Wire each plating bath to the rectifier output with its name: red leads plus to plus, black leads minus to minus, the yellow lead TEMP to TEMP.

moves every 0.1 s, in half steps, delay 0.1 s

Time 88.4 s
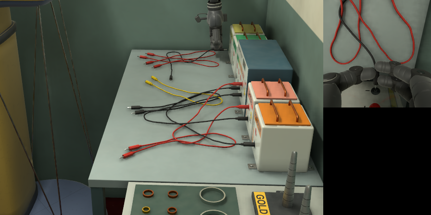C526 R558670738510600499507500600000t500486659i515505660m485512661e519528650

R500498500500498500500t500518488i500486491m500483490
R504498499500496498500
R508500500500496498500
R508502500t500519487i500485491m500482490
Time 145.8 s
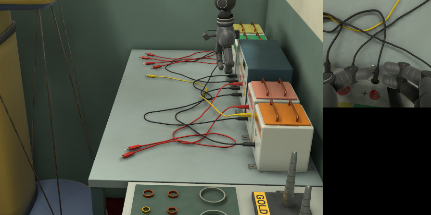C526 R555662662507600501492499600020t500478658i515520660m485520660e511539567

R402448511498462500500
R407470515500436502500e495472481
R420484516500422502500
R431492513499416502500
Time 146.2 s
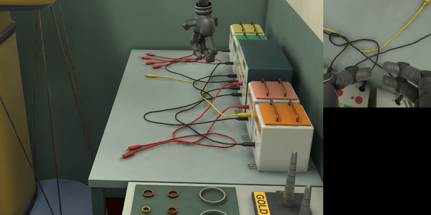C526 R536655664507600504453500588020t500478658i515520660m485520660e509532562

R437492514499414502500
R437494514499414502500e499488496
R436496516500414502500e500486502
R436496516500416502500e502482501
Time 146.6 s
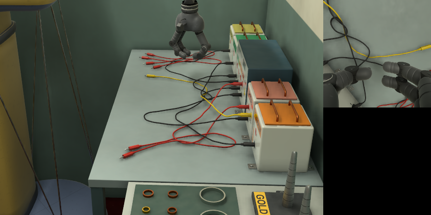C526 R522654667504600507409500542020t500478658i515520660m485520660e509529562

R437498514500416502500
R440496515500414502500
R440498515500414500500
R438498518500416500500e509490520
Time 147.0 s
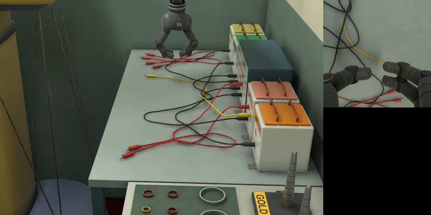C526 R511654669499600507401500488020t500478658i515520660m485520660e510527564

R438500518500416502500e511488526
R438500516500414502500e511488528
R438502518500414500500e514490531
R435506519500416500500e515496542
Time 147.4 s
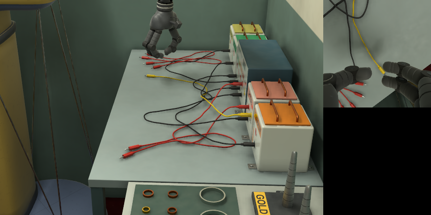C526 R496655673495600505433501425020t500478658i515520660m485520660e514524572

R432512524500420500500
R429524528498428500500
R448542532498452500500
R476550529500476500500
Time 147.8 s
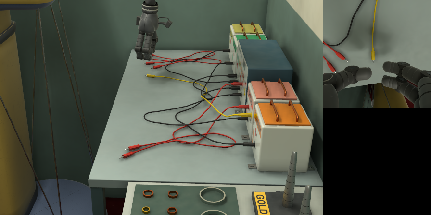C526 R483660678494600502478500403020t500478658i515520660m485520660e518527585

R492536517
R499510504500498500500
hold
hold
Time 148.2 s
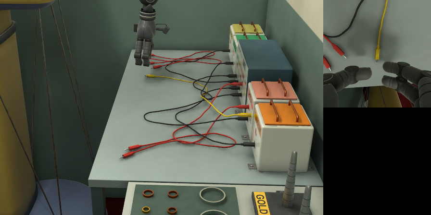C526 R482665680493600501482500402020t500478658i515520660m485520660e518531588

R497498503
hold
hold
R497498503
hold
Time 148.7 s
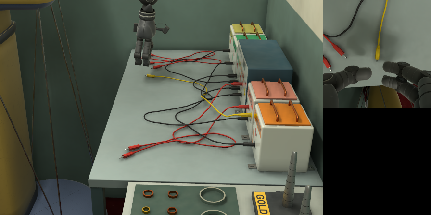C526 R482665680493600501482500402020t500478658i515520660m485520660e518531588

hold
hold
R520518499500502500500
R542540495500504500500e494520485
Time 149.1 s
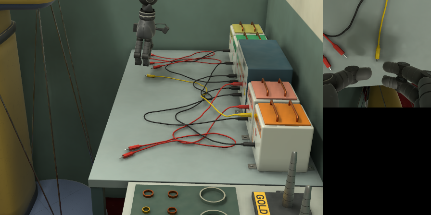C526 R484667680493600502481500402020t500478658i515520660m485520660e518532587

R544554493500506498500e495528487
R532554496500506498500e494534493
R514544498
R502532501
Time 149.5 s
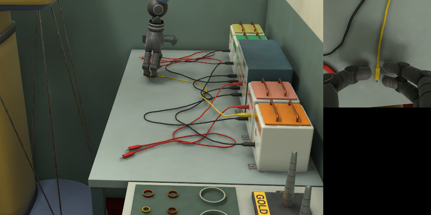C526 R491677679493600501478500403020t500478658i515520660m485520660e517537587

R497516503
hold
Rt500504501i500497502m500495501
R498504500
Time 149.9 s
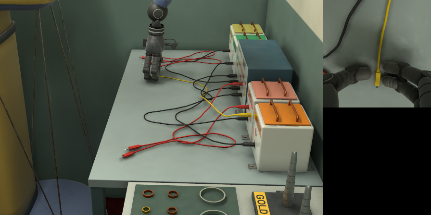C526 R491680679494600501478500403019t500479658i515519659m485520660e517540587

Rm500495500
Rt500503501i500496502m500495500
Rt500503501m500495500
Ri500496501m500495500
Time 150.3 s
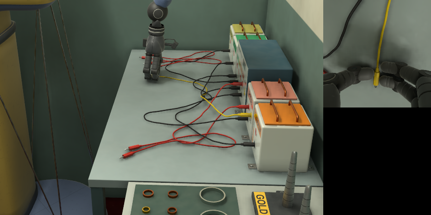C526 R491680679494600502478500403008t500484658i515514659m485514660e517540587

Rt500498500i500496501m500499500
Ri500496501
Ri500496501
R497504503m500501500
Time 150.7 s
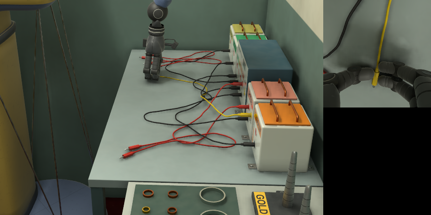C526 R491680679494600501478500403006t500483658i515511659m485512660e517540587

Ri500497502
Ri500497501
Ri500497501
Ri500497501
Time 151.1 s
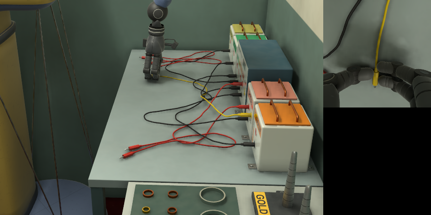C526 R491680679494600501478500403006t500482658i515508659m485513660e517540587

Rt500508497i500496498m500494497
Rt500516492i500490495m500487493
Rt500522486i500485490m500482489
Rt500521487i500484491m500482490
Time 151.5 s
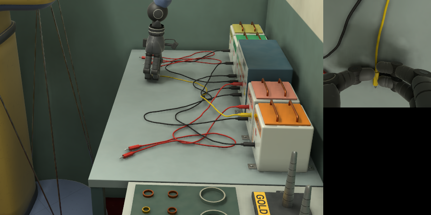C526 R491680679494600501478500403002t500485657i515508658m485511659e517540587

hold
hold
R498466500500502500500
R500426498500508500500i500483491
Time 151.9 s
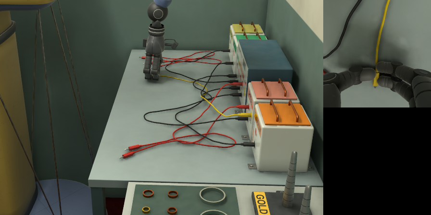C526 R491679679494600501478500403001t500486657i515508658m485511659e517540587

R503398487500526500500e496432462
R505394472500546500500t500521486m500481489e488430437
R512416450500562502500e474448414
R517446428499574502500e463470396
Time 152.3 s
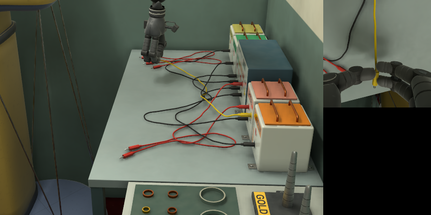C526 R493657672495600504449501414000t500486658i515507659m485510660e515525574

R519470419499580502500i500482489e456486392
R521484418498580500500
R519492419498580500500
R521494418500582500500
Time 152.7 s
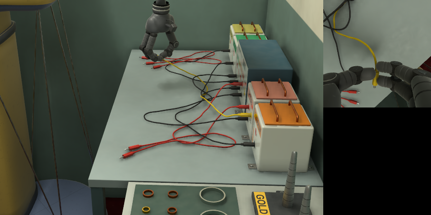C526 R498653654497600506409500458000t500486658i515507659m485510660e505523552

R523496420500582500500e439504406
R525498421498580500500e443500415
R530500422498580499500e446498425
R534500423498580499500e444502427
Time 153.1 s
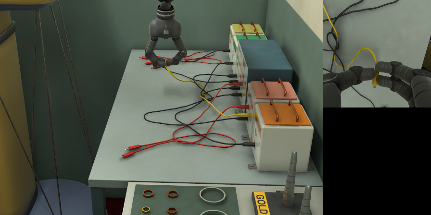C526 R504653636501600507402500518000t500486658i515507660m485510660e492524534

R541496428498580500500e449500437
R544498431498580500500e454504448
R550500436498580499500e460506455
R557498438498580499500e466504463
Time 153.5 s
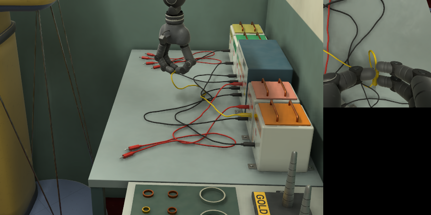C526 R514653621504600505429499570000t500486658i515507660m485510660e483524523

R562498445498580499500e477504475
R570498449498580499500e485504483
R582502448500574498500e492504492
R594506449500564498500e503504503
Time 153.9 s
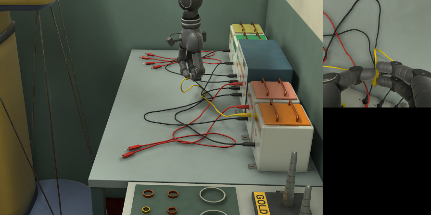C526 R530654608506600502480499598000t500486658i515507660m485510660e480525519

R601518458498544499500e517512516
R600528470498524499500e525520527
R581530486e529522532
R557524496e523514525
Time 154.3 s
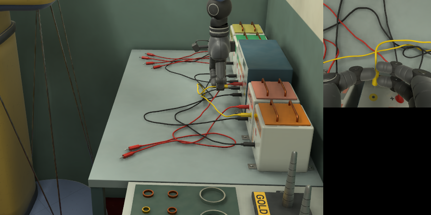C526 R550659601505600500502500600000t500486658i515507660m485510660e484527525

R528512503
R507502502t500521486i500483489m500482489
Rt500519488i500485491m500484491
Rt500516490i500487492m500486492
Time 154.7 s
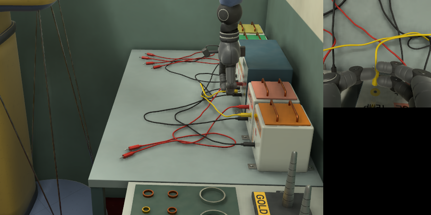C526 R554661601506600500502500600000t500486658i515507660m485510660e486528527

hold
Rm500486492
hold
R499496502
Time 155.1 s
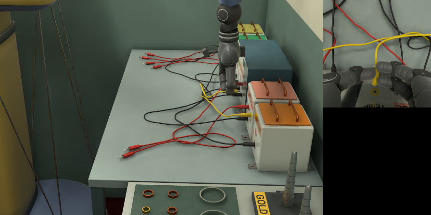C526 R555661601506600500501500600000t500486658i515507660m485510660e486528527

hold
R499496502
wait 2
R501496504
R505496505502498500500
R507498504
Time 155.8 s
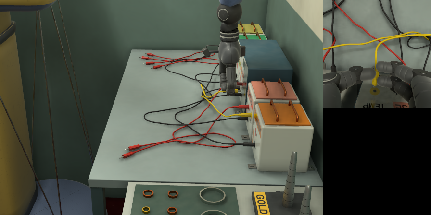C526 R555661601506600500501500600000t500486658i515507660m485510660e487528527

R509500502500498500500
R509500502
R507502502
R507502502
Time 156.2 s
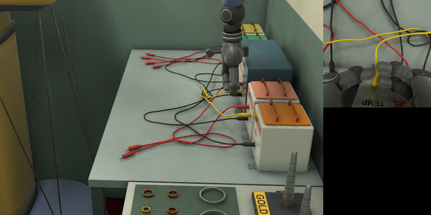C526 R557662601506600501500499600000t500486658i515507660m485510660e487528528

R508500500
R509496502t500517489i500486492m500486492
R511494501t500519488i500484491m500484491
R513494501t500521485i500482489m500482489
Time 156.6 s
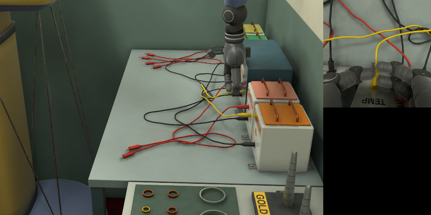C526 R559662601506600501500499600000t500486659i515507660m485510660e488529529

R515492500t500522484i500481488m500481488
R517490502t500523484m500480488
R519490501
R515490502
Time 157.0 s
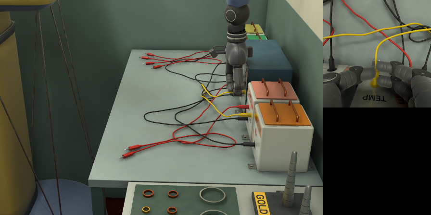C526 R560662601505600501500499600000t500486659i515507660m485510661e489529530

R515490502
hold
hold
R509492502t500522484i500482488m500481488
R503492503t500513491i500492494m500490493
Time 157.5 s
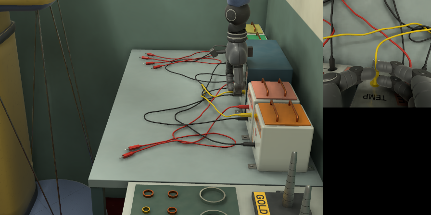C526 R560662601506600501500499600000t500486659i515507660m485510661e489529530

R501492504t500499497i500506498m500503497
Rt500493500i500513500m500510499
Rt500492500i500514500m500511499
R497490503t500492501i500510501m500509501
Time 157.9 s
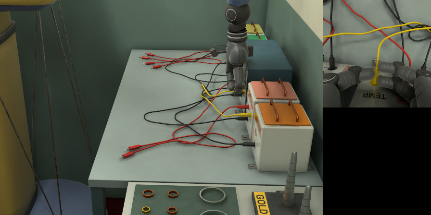C526 R561661601506600501500499600014t500481659i515517660m485517659e489529529

R482472502t500497500i500504501m500503501
R465452501
R431448497500502500500t500501500e465476461
R401458490500506500500i500499500e452480450
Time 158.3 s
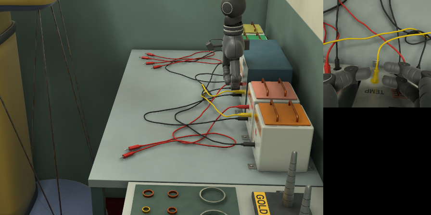C526 R556655601507600501500499600021t500478659i515521660m485520660e486526526

R389476468500522500500e434488434
R391492445500540502500
R405496435500556502500
R413500435499568502500
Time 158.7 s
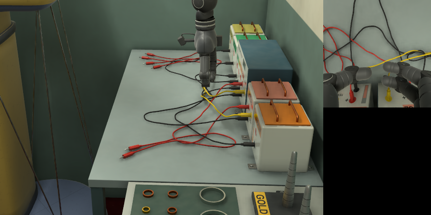C526 R531650591507600499527499596020t500478659i515520660m485520660e468524510

R420502438499576502500e432506451
R423502439499578502500e430506454
R425502441500578500500e427506457
R424502437500578500500
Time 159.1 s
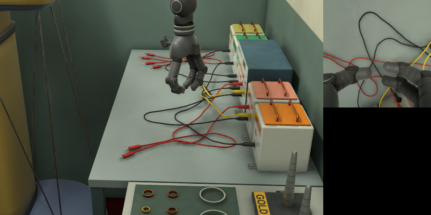C526 R514651577505600496575499566020t500478659i515520660m485520660e453525499

R426502434498576500500
R426502434499576502500
R427504438500578502500
R428504438500578500500e413498466
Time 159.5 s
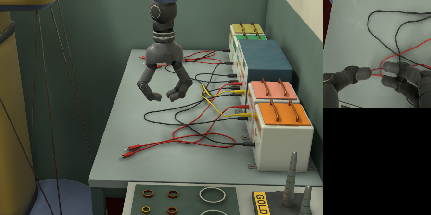C526 R499653562501600494599500514020t500478659i515520660m485520660e435526490

R428506436498576500500
R429506433499576502500
R428510429499576502500
R430514427498574500500
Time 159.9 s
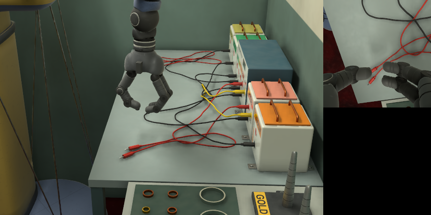C526 R483655547497600494591501458020t500478659i515520660m485520660e415526484

R436524419500564500500
R445536415500548500500
R466540424500528500500
R486538444498512500500
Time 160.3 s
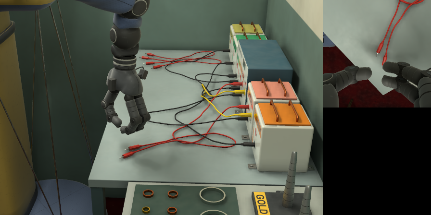C526 R472662529495600496570501428020t500478659i515520660m485520660e397526481

R497522470
R498506492
R499496502500500498500
hold
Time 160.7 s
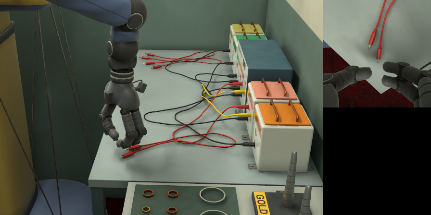C526 R472666525494600496568501427020t500478659i515520660m485520660e396526481

R501498506500500500500
R519514516505504505500
R537532526511506510500e573512510
R539546525511506512500e580512513
